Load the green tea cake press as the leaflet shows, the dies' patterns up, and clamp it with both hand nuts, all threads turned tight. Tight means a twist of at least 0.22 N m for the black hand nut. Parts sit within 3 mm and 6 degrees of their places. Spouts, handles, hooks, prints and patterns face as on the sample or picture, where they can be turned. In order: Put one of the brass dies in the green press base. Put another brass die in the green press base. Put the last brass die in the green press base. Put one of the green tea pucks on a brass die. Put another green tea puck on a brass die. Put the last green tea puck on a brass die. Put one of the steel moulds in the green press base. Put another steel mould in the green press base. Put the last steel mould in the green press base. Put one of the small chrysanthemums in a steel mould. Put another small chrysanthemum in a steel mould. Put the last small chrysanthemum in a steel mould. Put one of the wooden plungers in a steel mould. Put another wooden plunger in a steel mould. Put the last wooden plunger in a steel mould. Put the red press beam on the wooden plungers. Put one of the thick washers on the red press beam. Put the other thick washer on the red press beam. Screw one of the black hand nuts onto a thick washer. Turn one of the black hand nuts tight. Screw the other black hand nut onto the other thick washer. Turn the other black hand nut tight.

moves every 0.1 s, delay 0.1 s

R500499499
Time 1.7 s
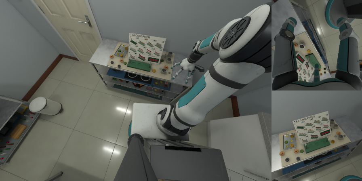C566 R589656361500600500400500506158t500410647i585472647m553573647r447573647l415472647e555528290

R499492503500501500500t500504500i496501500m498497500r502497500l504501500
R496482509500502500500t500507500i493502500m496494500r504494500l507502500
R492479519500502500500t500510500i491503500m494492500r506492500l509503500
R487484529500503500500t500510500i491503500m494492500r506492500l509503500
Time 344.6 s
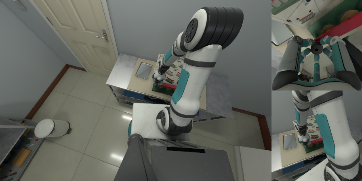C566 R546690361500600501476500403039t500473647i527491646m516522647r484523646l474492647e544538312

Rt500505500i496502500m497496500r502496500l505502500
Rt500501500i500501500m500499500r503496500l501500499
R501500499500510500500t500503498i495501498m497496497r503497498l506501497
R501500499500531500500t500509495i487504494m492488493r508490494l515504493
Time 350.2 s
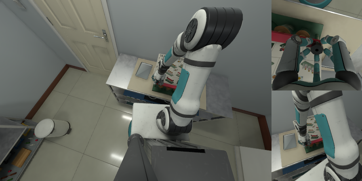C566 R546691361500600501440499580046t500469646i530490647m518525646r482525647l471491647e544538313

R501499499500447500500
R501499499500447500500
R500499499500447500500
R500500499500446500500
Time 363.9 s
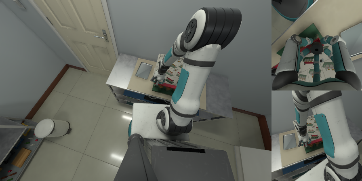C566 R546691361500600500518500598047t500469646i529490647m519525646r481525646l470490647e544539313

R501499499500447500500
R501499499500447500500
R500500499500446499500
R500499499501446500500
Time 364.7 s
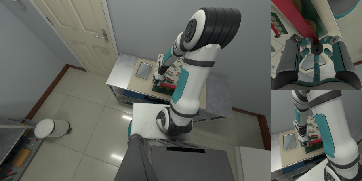C566 R546691361500600500400500507047t500469646i529490647m519525646r481525646l470490647e544539313

R501499499501447500500
R501500499500447500500
R501500499500447500500
R501499499500447500500
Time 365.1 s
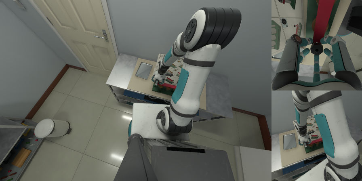C566 R546691362500600500425500434047t500469646i529490647m519525646r481525646l470490647e544539314

R500499499501447500500
R500499499501459500500t500503500i496501500m498497500r502498500l504502499
R501499498500480500500t500504500i495502500m497496500r503496500l506502499
R501499499t500504500i495502500
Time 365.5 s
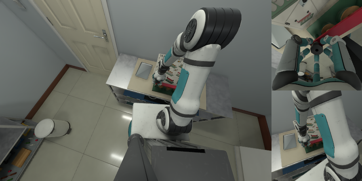C566 R546691361500600500471500404044t500470646i528491647m518524647r482525647l472491647e544539313

Rt500504500i495502500m497496500r503496500l505502500
Rt500504500i495502500m497496500r503496500l504501500
Rt500504500i497501500m499500500r503496500l499500500
Rt500502499i495502498m497496498r503497498l504501498
R501500499500512500500t500510495i483505491m489486491r510487492l516505492
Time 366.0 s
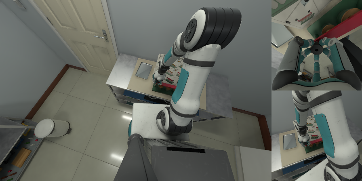C566 R546691362500600500473500404036t500474647i524492648m516522647r485521647l475492647e544539314

R501500499500533500500t500519489i471509481m482475482r517477482l529509483
R501499499500548500500t500525484i464512473m478470474r521470474l535512475
R501499499500553500500
R501499499500554500500r520471476
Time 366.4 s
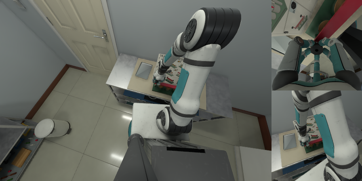C566 R546692361500600500429500430032t500476645i522493646m514520646r486519646l478492646e544539314

R501498499500554500500t500524486m479470475
R501498499500553500500l533512476
R501498499500553500500
R501498499500553500500
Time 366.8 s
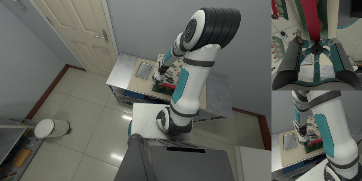C566 R546692361500600500400500501032t500476645i522493646m514520646r487519646l478492646e544539314

R501498499500554500500
R501498499500554500500
R501498499500553500500
R501498499500553500500
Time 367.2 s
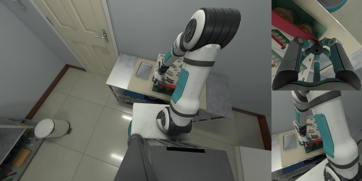C566 R546692361500600500424500565032t500476645i522493646m514520646r487519646l478492646e544539314

R501498499500554500500
R501498499500554500500
R501498499501553500500
R501498499501553500500
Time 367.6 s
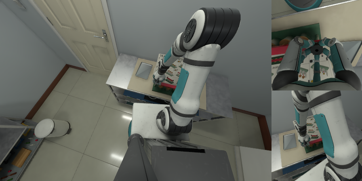C566 R546692361500600500503500600032t500476645i522493646m515520646r487519646l478492646e544539314

R501498500500553501500
R501498500500554501500
R501498499500554500500
R501498499500546500500m480470475r519471476l532513476
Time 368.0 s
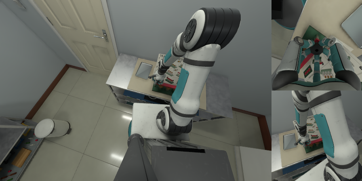C566 R546692361500600500573500568032t500476645i522493646m515520646r487519646l478492646e544539314

R501498499500535500500
R501498499500527500500t500521487i468511476m481472478r517473479l530512479
R501498499500523500500t500516492i474509484m485477485r513478486l523510486
R501498499500523500500
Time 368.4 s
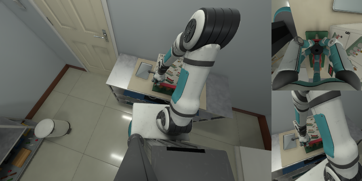C566 R546692361500600500596500528032t500476645i522493646m515520646r487519646l478493646e544539314

R501498499500523500500t500518491i472510482m484476483r514477484l525511484
R501499499501523500500t500521488i469511478m481474480r516474481l528511481
R501499499501523500500t500523486i466512475m479471476r517471477l531512478
R501498499500523500500t500524485i465513473m478470475r518470476l533512476
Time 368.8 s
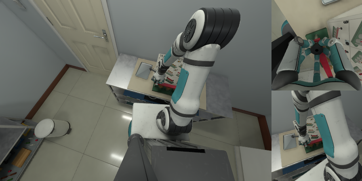C566 R546692361500600501600500490032t500476646i522492646m515520646r487520646l478493646e544539314

R501498499500523501500
R502498499500523501500r517470476
R502498499500524500500
R501498500500524500500
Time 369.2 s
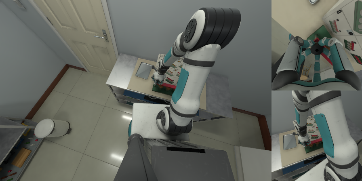C566 R546692361500600500592501462032t500476645i522492646m516519646r488520646l478494645e544539314

R501498500500524500500i466516473m477472475r514468476l533509477
R502498499500523500500m475473475l534505477
R501498499500523500500i469521474m474476476r511465476l535501477
R501498499500524500500i470523474m473477476r509464476l536499477
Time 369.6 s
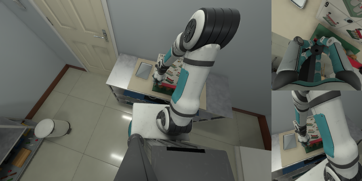C566 R546692361500600500574500433031t500477645i519487646m518515645r492522645l476499645e544539314

R501498499500524500500i471524474m472478476r508464476l536498477
R501498499500521500500i471525474r507463476l537497476
R501498499500515500500m471479476l537496476
R501498499501510500500t501523486i471527473r506462475l537495476
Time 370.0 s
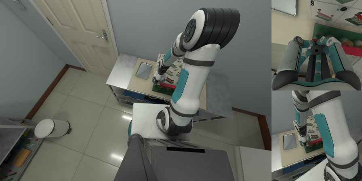C566 R546692361500600500547500412031t500477645i519487646m518515645r492522645l477498645e544539314

R501498499501509500500t501523486m470480476l538494476
R501498499500510500500t501523486i472528473r505461475l538493476
R501498499500510500500
R501498499500510500500t501523486i472530473m469480476r504461475l538492475
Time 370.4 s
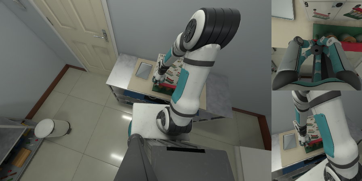C566 R546692361500600500539500408031t500477645i519488646m518516645r491522645l477497645e544539314

R501498499500510500500
R501499499500500500500t501523486i473531473m469481476r504460474l539490475
hold
Rt501523486i473531473r504460474
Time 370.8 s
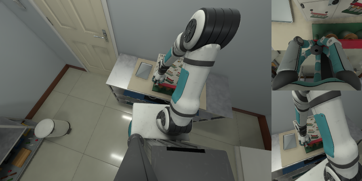C566 R546692361499600500535500406031t500477645i519489646m516517645r489521645l477494646e544539314

Rt501523486m470480477l538496475
hold
Rt501522487i473529474m472480477r506461474l538498475
Rt500511495i483514489m488488492r506479489l519502491
R500499499500502500500t500499500i499500500m500499500r501500500l501500500
Ri501500500m500501500r499500500l500499500
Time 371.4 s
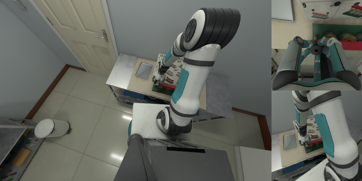C566 R546692362499600500536500407032t500476645i519489646m516517646r489522646l476493646e544539314

R500500499500503499500r499500500l500499500
Rt500500499i501501499m499501499l500498499
R500500499500501500500t500499499i501501499r498500499l500499499
Rt500498500i502501500m500501500r497500500l499498500
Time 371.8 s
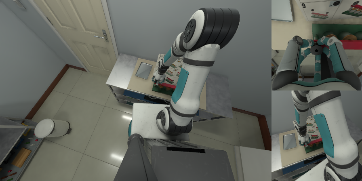C566 R546692362500600500534500406036t500474645i522488646m517519646r488524646l474492646e544539314

R501499498t500498500i502501500m500501500r497500500
Rt500499500m500501499l499499500
Rt500501500
R501496499r501500500
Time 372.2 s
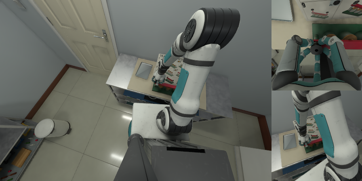C566 R546692361500600500534500406038t500473645i524488646m517520645r486524646l474491646e544539314

R501490499i499500500r501500500
R501489499m500500501
hold
Rt500499500i503501500m500502501r498500500l499500500
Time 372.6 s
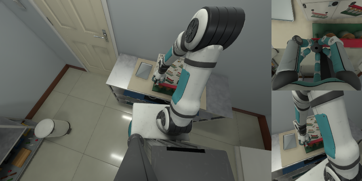C566 R546689361500600500534500406038t500474645i523488646m518520645r486524646l473491646e544537312

Rt500498501i505501500
Rm500503500r497500500l498500500
R500499499501499500500t500498501i503501500
R500492499t500498501m500502501
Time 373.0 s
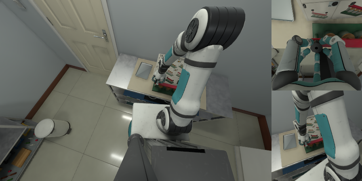C566 R546689361500600500534500406041t500472646i527489646m517522646r484524646l472491646e544537312

R501480499t500498501i502501501m501502501r498501501l499500501
R501468497t500495501i505499501m503504501r497504501l496499501
R501460495t500492500i508498500m504506500r495506500l493498500
R499458490t500489500i510497500m506509500r494508500l490497500
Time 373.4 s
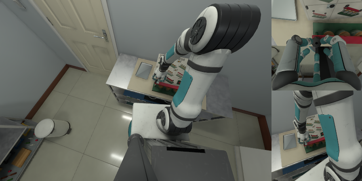C566 R546679361500600501535501406048t500468647i530490647m519526647r482526647l470490647e544533305

R497459484t500490500i509497500m506508500r494508500l490497500
R495471479t500494500m504506500l493498500
R493486475
R494500479
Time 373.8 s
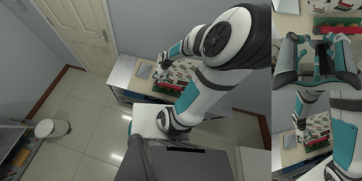C566 R544665354500600501535501406068t500457647i540487647m525534647r476534647l460487647e543526288

R497509488i501500500
R499510495
hold
hold
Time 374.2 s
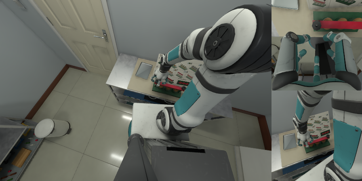C566 R543668349500600501535500406070t500457647i541487647m525535647r475535647l459487647e542525285

hold
hold
hold
hold
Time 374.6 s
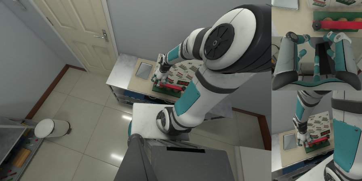C566 R543668350500600501535500406070t500457647i541487647m525535647r475535647l459487647e542525286

hold
hold
hold
hold
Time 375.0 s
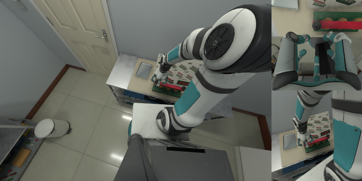C566 R543668350500600501535500406070t500457647i541487647m525535647r475535647l459487647e542525286

done
